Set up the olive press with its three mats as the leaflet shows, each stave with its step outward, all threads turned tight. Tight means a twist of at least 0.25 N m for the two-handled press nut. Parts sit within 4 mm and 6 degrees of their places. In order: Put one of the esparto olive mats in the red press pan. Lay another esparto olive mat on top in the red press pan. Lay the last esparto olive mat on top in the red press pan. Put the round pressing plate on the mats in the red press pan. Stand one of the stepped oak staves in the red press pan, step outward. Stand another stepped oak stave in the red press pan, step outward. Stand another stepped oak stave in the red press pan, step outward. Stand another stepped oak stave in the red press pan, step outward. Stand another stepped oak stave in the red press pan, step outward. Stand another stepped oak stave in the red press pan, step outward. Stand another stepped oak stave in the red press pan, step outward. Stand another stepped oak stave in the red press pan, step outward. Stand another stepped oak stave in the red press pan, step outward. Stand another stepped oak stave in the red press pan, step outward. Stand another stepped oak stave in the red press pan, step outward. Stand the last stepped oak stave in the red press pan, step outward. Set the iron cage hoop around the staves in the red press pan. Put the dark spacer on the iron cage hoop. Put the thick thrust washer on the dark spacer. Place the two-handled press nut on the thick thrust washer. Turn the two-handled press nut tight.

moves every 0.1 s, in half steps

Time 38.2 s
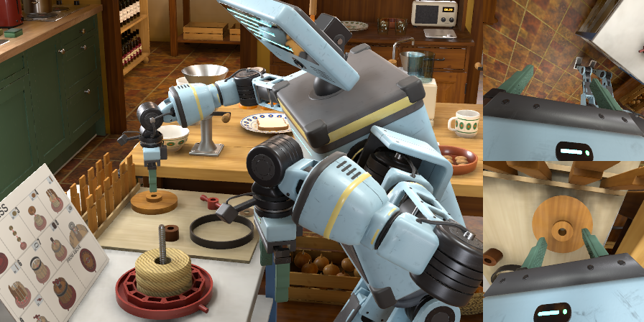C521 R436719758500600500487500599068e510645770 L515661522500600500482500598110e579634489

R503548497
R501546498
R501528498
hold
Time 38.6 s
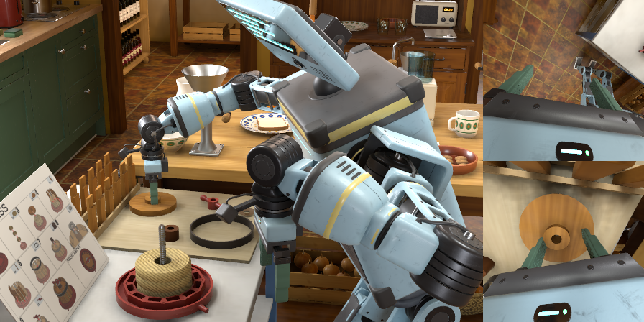C521 R437728757500600500487500599068e508648769 L515661522500600500482500598110e579634489

hold
R499500502500500500460
R499500502500500500460
R500500504500500500460
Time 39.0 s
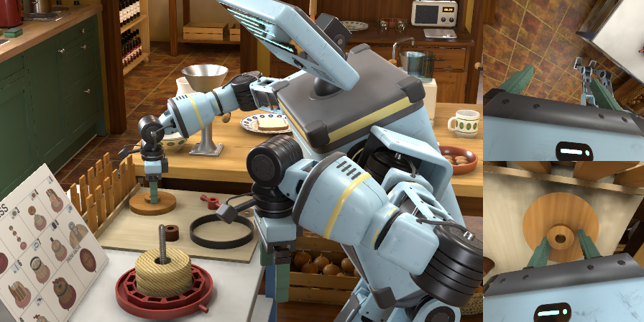C521 R437728757500600500487500599046e508648769 L515661522500600500482500598110e579634489

R500500504500500500460
R500500504500502500490
R501500503500502500490
R501500503500500500490
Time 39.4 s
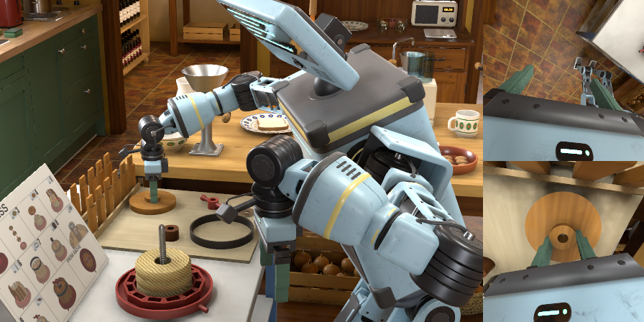C521 R437728757500600500487500599043e508648769 L515661522500600500482500598110e579634489

hold
hold
hold
hold
R500472500
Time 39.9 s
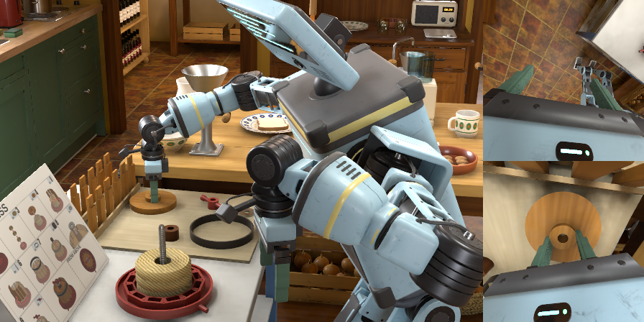C521 R437728757500600500487500599043e509648769 L515661522500600500482500598110e579634489

R501440498
R500418489500498500500
R503418473501496498500
R507428440500490500500
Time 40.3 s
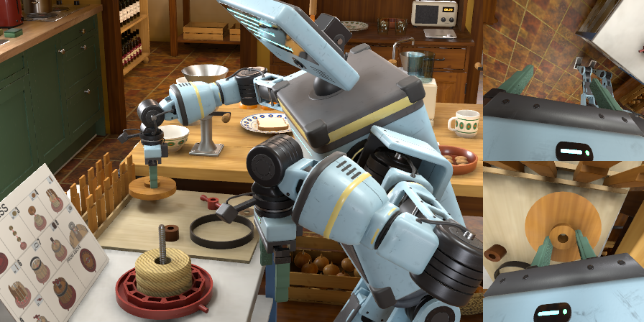C521 R437713755500600500486500599043e511644770 L515661522500600500482500598110e579634489

R513446405500484500500
R517458383500480500500
R517462377498478499500e470492484
R519464373498478499500e461494479
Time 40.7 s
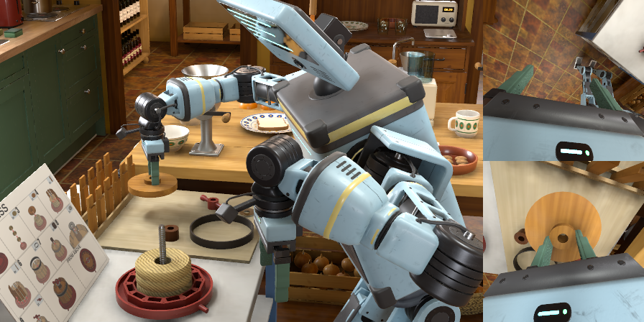C521 R440703732500600500472500596043e507643769 L515661522500600500482500598110e579634489

R518462375501478498500
R518464375501478498500
R516464374500478500500
R518464375498478499500
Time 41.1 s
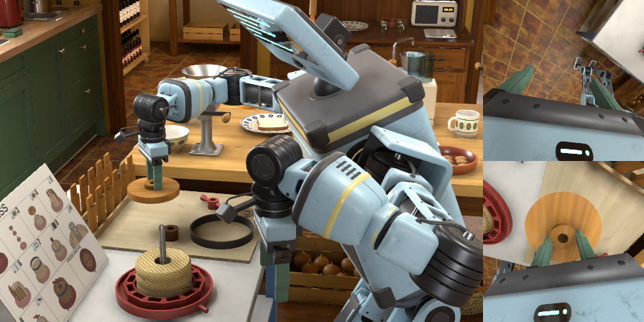C521 R444696705500600501457499590043e496643761 L515661522500600500482500598110e579634489

R518464375498478499500
R517464377500478500500e434492431
R517464378500478500500e436486423
R518464381500480500500
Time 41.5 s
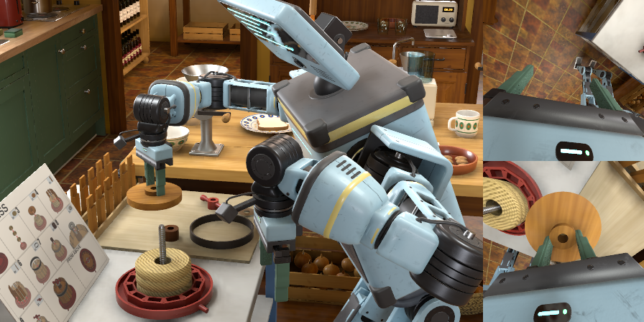C521 R447688678500600500443500582043e482642746 L515660522500600500482500598110e579633489

R516470389500482500500
R513474412500484500500
R510480437500488500500
R505490469
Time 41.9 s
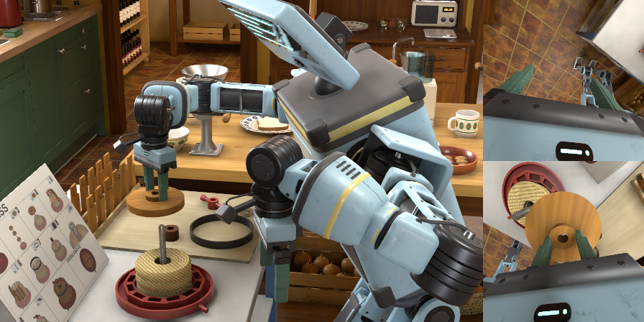C521 R450682659500600501434499575043e473640731 L515661522500600500482500598110e579633489

hold
hold
R500500500
hold
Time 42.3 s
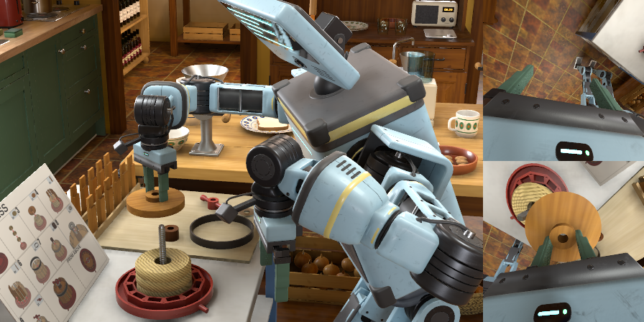C521 R450682658500600500434500575043e472640730 L515661522500600500482500598110e579633489

R503500484
R510500457497500501500
R518500429
R522500411
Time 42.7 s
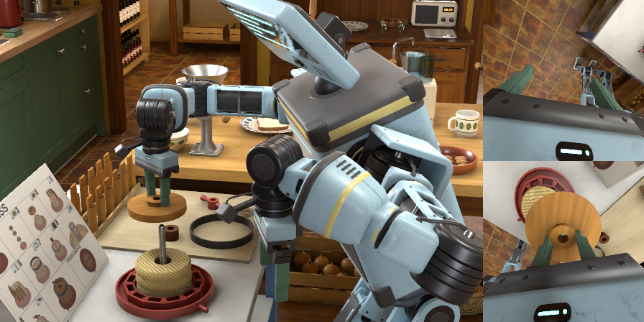C521 R452683649500600499434500575043e470641723 L515661522500600500482500598110e579633489

R521504418499500502500
R516512439e488500453
R507522468497500501500
R503528488
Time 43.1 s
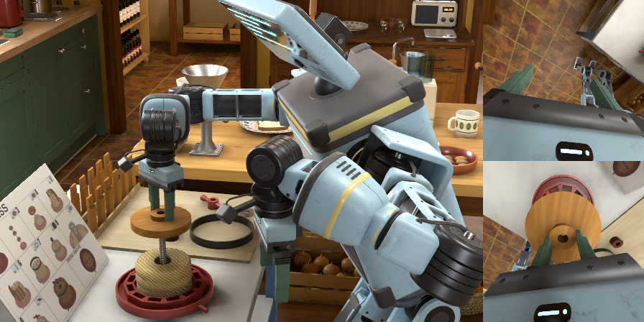C521 R456685636499600499433500575043e467641712 L515661522500600500482500598110e579634489

R501540498
R501554503
R499564502
R500570500
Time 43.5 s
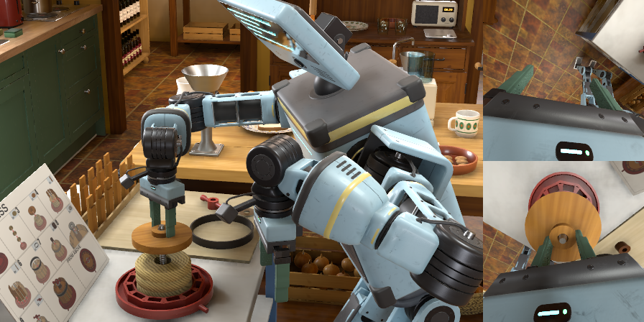C521 R456697636499600499433500575043e467647712 L515661522500600500482500598110e579634489

R500564500
R500552500
R499534502
hold
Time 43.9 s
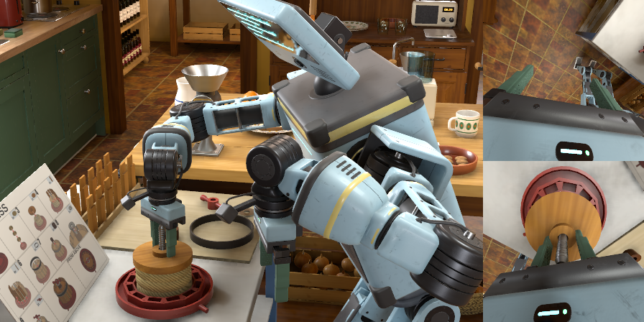C521 R456708636499600499433500575044e468653712 L515661522500600500482500598110e579634489

hold
hold
R500506500500500500516
hold
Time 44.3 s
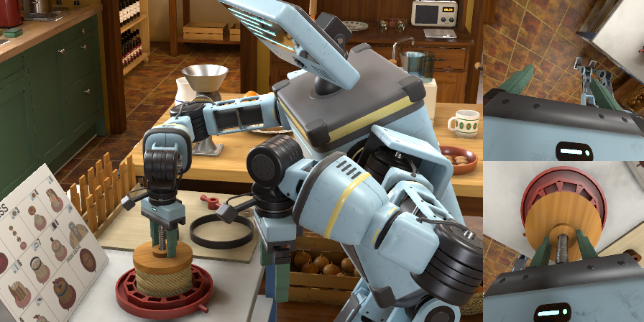C521 R456708636499600498433500574054e468653712 L515661522500600500482500598110e579634489

hold
hold
R498500504
R498476504
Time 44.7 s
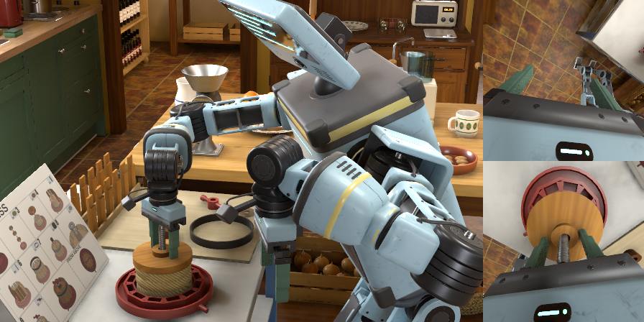C521 R456707636499600499433500575059e468653712 L515661522500600500482500598110e579634489

R498442504
R500412500
R498400504500504500470
R484420521500522500500
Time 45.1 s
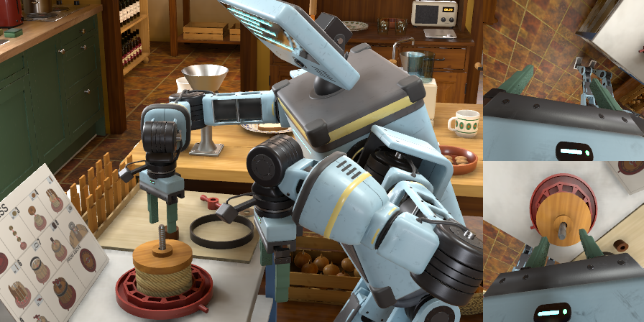C521 R455689637498600498436500576051e467645712 L515661522499600500482500598110e579634489

R463448545500546500500
R444470567501568498500e510478546
R436482581501582498500e514482552
R431490587501590498500
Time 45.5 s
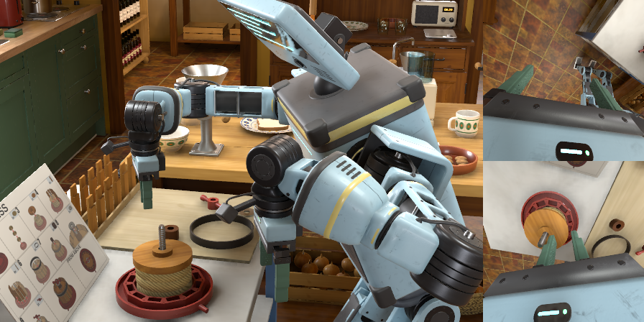C521 R443683652499600499483500599029e469640722 L515661522500600500482500598110e579634489

R429492587501590498500
R430494585500590500500
R429498587500590500500
R429504587500590500500
